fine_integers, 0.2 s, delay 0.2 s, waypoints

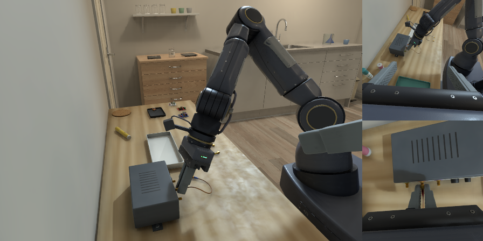R 475 -191 48, 43 13 -89, -5 -99 -16, 8. L 376 112 332, 2 -83 -56, -99 -8 8, 110. Camera 606 258 431, -27 -88 -39, -95 30 -3
47478,-19095,4823,-29182,1204,-6512,752,37566,11156,33195,17172,-15176,8308,11000

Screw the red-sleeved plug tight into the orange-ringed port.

47481,-19086,4623,-26548,1977,-5962,36,37627,11140,33178,17176,-15182,8315,11000
